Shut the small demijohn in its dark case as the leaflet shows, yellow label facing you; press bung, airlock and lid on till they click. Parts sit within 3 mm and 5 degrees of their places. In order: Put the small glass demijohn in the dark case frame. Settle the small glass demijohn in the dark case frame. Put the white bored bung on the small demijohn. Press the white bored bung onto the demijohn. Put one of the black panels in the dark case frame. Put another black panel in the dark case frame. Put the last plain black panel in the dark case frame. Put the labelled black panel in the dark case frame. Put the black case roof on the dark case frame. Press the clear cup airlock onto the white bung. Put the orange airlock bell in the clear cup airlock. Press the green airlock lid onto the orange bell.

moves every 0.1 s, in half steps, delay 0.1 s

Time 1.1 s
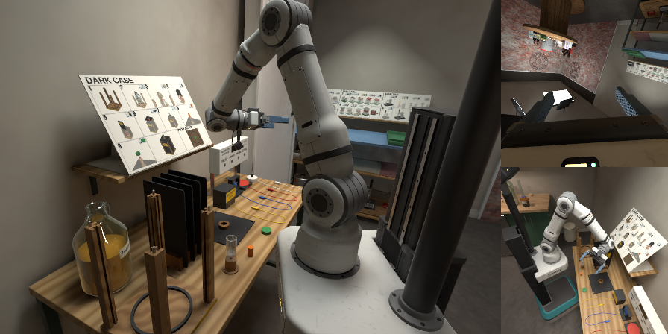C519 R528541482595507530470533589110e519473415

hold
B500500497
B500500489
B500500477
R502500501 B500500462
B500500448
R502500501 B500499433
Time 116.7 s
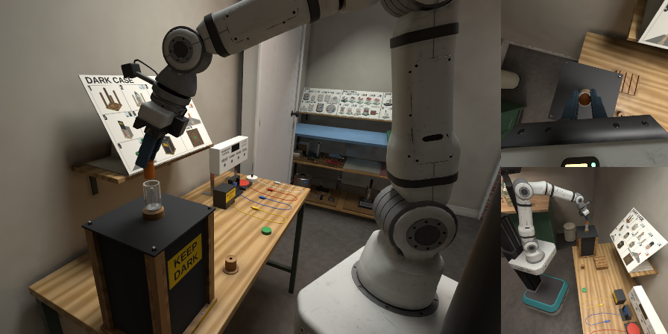C519 R448547372456590503509501600020e562464361

R501532498
R498532499
R502528501
R503516499
R500506500
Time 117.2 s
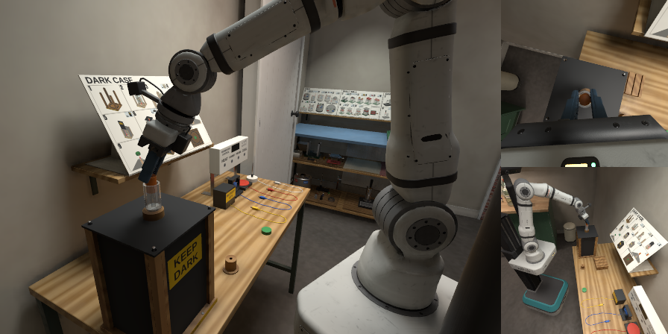C519 R449555372455589504509500600020e560464361

hold
hold
R500500500499500502512
hold
hold
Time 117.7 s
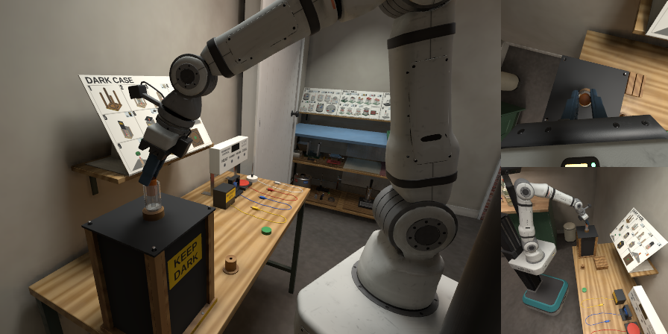C519 R449555371455589504509501600028e560464361

hold
hold
hold
hold
R510484502
R525472507500502500500
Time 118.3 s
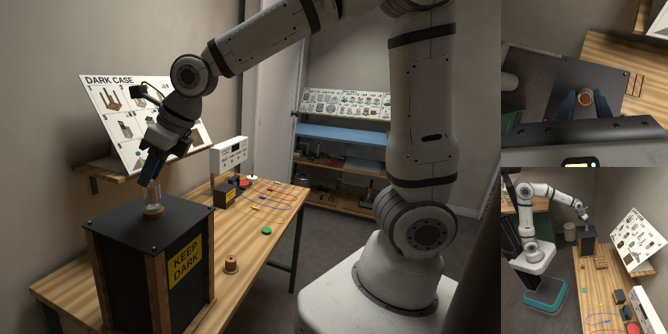C519 R449555372455589504509501600032e561464361

R551476528500508500500
R573494551500514500506
R578524570500520500500
R576552580502522501512
R569572584502524501500
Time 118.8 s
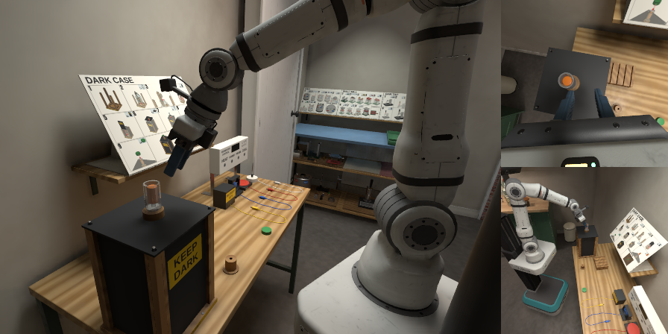C519 R464554383455589508520501598042e574462360

R566578585502526501506
R566580585502528501500
R566582585502528501505
R566582585502528501500
R564582584502528501503
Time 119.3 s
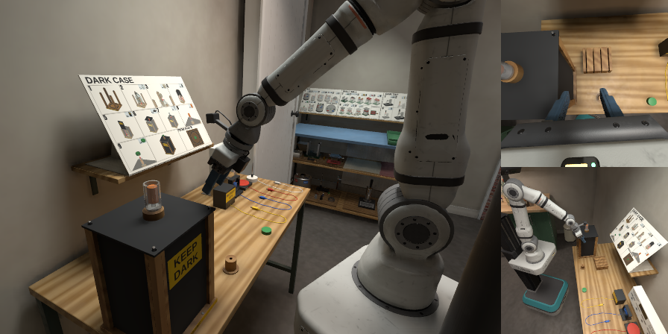C519 R481575405457588520542500591055e570463364

R564584584502528501500
R564584584502528501500
R562582584502526501500
R560580583500526500500
R560582585500526500500
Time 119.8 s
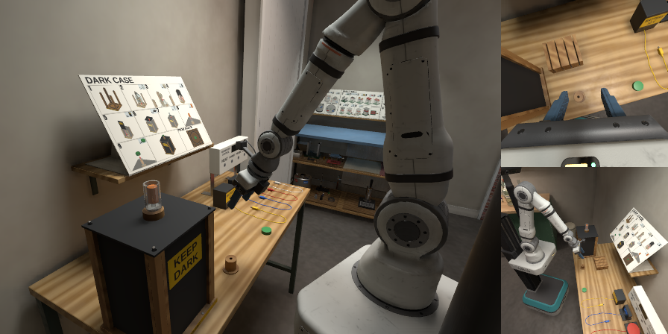C519 R497596426462588530563500578058e557467379

R562586586502526501503
R562588586502526501500
R560588583502526501500
R557586582502526501500
R556584577502524501500
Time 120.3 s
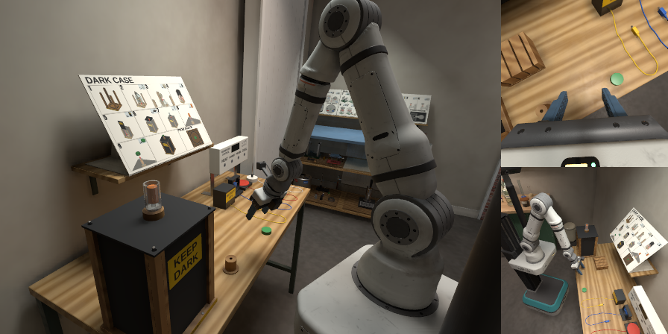C519 R512618447469587538579501562061e547480405

R549574568503520499500
R543562557503518499500
R530546544502514501500
R521532529502508501500
R511518517
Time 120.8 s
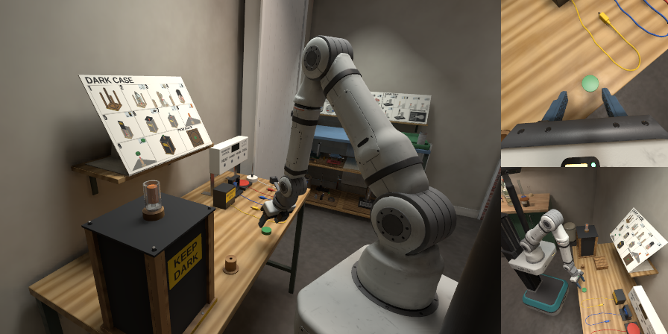C519 R523634462475587543587500549061e546492422

R504506506
hold
hold
R495512507
R492526516500502500500
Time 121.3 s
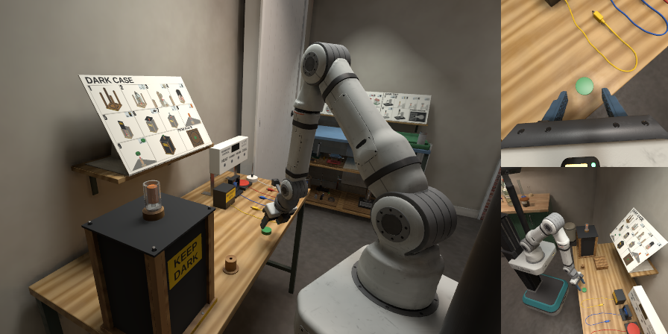C519 R523636464476587544587500548061e546494424

R490538522
R488538521
R490534520
R492526516
R496514509
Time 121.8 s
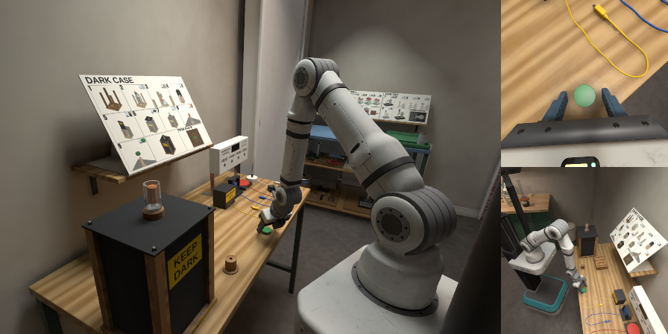C519 R520646469476587544588500548061e543503430

hold
hold
R500498500500500500466
hold
hold
hold
